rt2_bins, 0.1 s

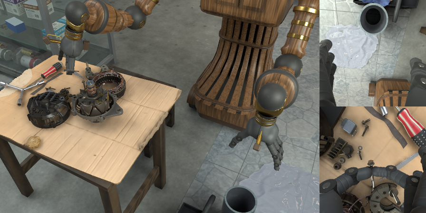R 616 -473 563, 20 -26 -95, -71 -71 5, 0, tips 0 -10 129, 23 80 144, 0 6 131, -23 80 144. L 579 237 456, 0 0 -100, 0 -100 0, 126, tips 0 76 145, 23 -74 147, 0 -74 147, -23 -74 147. Camera 1271 288 1242, -64 -37 -68, -48 88 -2

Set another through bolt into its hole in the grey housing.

0 126 135 138 113 113 146 255 128 128 128 128 128 128 128 128 128 128 128 128 128 128 128 128 128 128 0 128 128 128 128 128 128 128 128 128 128 128 128
